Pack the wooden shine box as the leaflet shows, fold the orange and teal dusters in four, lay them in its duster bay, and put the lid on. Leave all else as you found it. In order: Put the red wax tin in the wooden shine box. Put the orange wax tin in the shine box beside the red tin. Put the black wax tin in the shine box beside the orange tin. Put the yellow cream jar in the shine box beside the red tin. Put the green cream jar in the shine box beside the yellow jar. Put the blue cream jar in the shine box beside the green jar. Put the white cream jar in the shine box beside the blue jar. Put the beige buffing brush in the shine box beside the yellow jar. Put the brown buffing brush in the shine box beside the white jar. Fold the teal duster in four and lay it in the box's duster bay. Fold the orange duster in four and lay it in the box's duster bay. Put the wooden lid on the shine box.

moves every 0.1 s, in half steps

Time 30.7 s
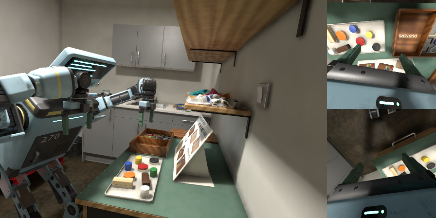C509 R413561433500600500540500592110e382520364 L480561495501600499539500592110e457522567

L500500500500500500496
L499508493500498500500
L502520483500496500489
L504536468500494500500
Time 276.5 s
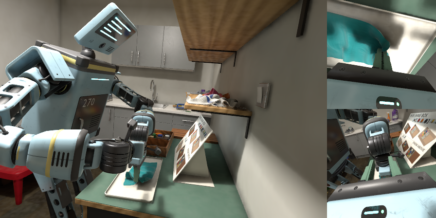C509 R477561412509518598600500490039e397539345 L479609432500600501486501401003e474538507

L502464509
L502464512
L504466517500500500500
L504468520
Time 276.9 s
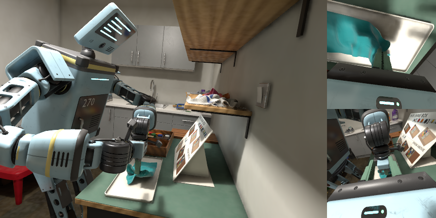C509 R477561412510518598600500490039e397539345 L480602434500600501486501401003e478535510

L505472525
L503476526
L504476527
L503476529498500501500
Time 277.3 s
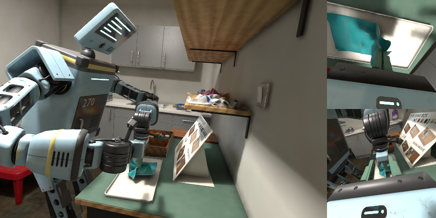C509 R477561412510518598600500490039e397539345 L481596440501600501486501401003e481532516

L503476526
L503480523
L503486516
L500492510
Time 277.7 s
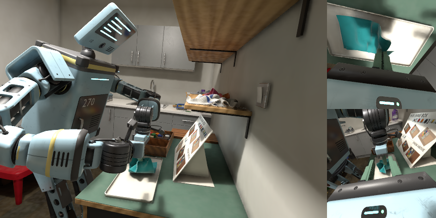C509 R477561412509518598600500490039e397539345 L481592445500600500486500401003e484530522

L502496506
hold
L500500500
hold
hold
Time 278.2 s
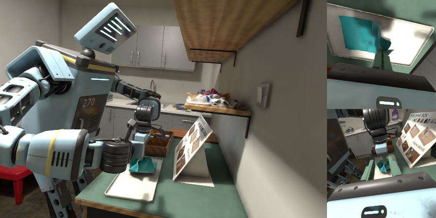C509 R477561412509518598600500490039e397539345 L482591445500600500486500401003e484530523

hold
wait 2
L501490507
L501478514499498498500
L505464522500496497500
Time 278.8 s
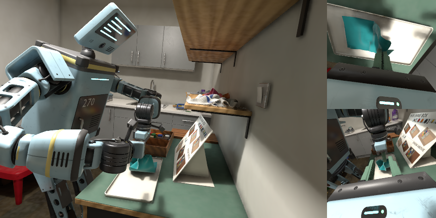C509 R477561412509518598600500490039e397539345 L482588447501600499487500401003e485529524

L504456527500494497500
L504450530500494497500
L504452530500494497500
L506450529499494498500e510468528
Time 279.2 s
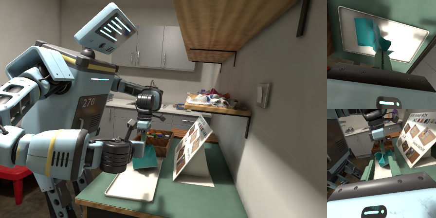C509 R477561412510518598600500490039e397539345 L483577454503600499491500400003e487523531

L504452530500494500500e510468528
L504450530500494497500
L504452530500494497500
L504452530499494498500
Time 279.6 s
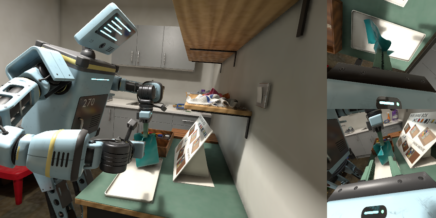C509 R477561412509518598600500490039e397539345 L484567460505600499495499400003e489517537

L504452530499492498500
L503452529497488500500
L503452529494484499500
L503452532494484499500
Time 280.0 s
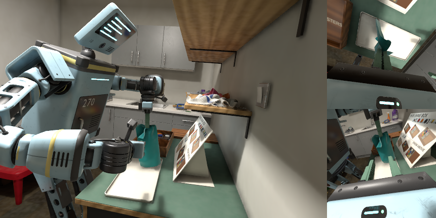C509 R477561412510518598600500490039e397539345 L484556467506600496505495400003e490512544

L503452532494486499500
L503452529494486499500
L503454529496486498500
L504454533496486498500
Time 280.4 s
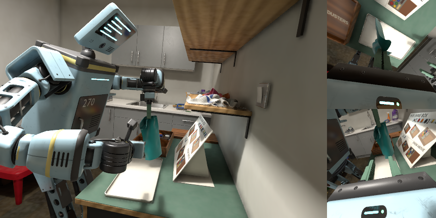C509 R477561412509518598600500490039e397539345 L485546473508599493515491401003e490507552

L502458537496486501500
L502462540496484501500
L502468543494484499500
L499478540497478500500
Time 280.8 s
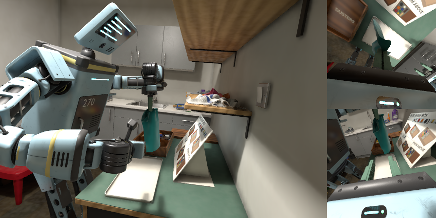C509 R477561412509518598600500490039e397539345 L485538482509599489526487404003e488504561

L500486534500472500500
L501490533500472500500
L500492534498472501500
L498496538498470501500
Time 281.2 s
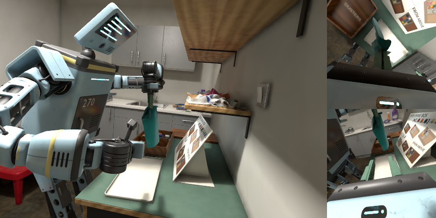C509 R477561412509518598600500490039e397539345 L485536490510599491546487412003e487503568

L499498540500470500500
L499498543500472500500
L499498543498470501500
L497498544498470501500
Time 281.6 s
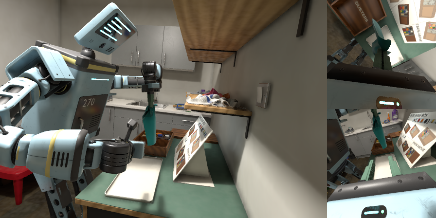C509 R477561412509518598600500490039e397539345 L485536499512599492564486425003e484503576

L497498544500472500500
L497498544500472500500
L499498543500470500500
L501500538498470501500e480492535
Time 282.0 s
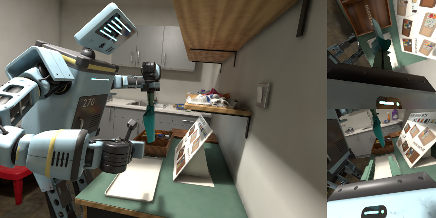C509 R477561412509518598600500490039e397539345 L485536508514599494579486440003e480503585

L498500533500472503500e480482532
L499500527500472503500e480476527
L498498523500470500500e484480521
L499500521500470500500
